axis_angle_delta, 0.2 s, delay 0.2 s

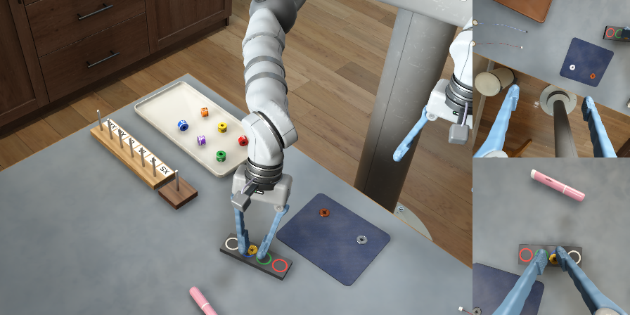R 745 -49 35, 26 8 -96, 26 -97 -1, 18. L 547 195 220, 0 0 -100, 0 -100 0, 124. Camera 1325 252 920, -61 -36 -71, -53 84 3

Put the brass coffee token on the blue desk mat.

right position: 0.0 0.0 -1.0
left position: 0.0 0.0 0.0
